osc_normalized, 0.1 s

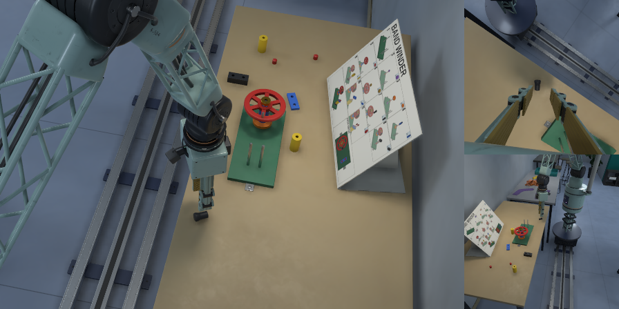R 631 320 95, 1 1 -100, 10 100 1, 49. Base. Camera 336 -405 1331, 27 53 -80, 93 -37 7

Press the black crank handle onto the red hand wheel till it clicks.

[-0.033, -0.027, -0.014, -0.002, 0.001, 0.043, 0.44, 0.000, 0.000, 0.000]
